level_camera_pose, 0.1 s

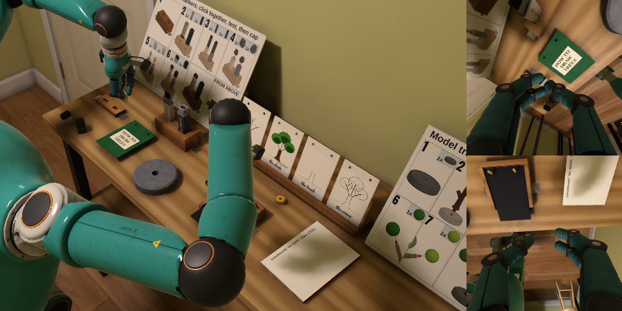R -2 822 723, 0 100 -1, 69 -1 -73, 32, tips 0 -25 146, 12 24 147, -12 24 147. L -280 834 1137, -4 98 21, -25 19 -95, 0, tips 0 8 145, 12 -9 147, -12 -2 145. Base. Camera 980, 0 68 73, 100 -1 0
R499706431500600499569499427032t500500500i500500500m500500500 L430709534496598521475519405000t500500500i500500500m500500500 B500500500

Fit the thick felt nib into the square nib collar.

R499705431500600499569500427033 L442704528492596526474523406000t500493497i500510496m500502499
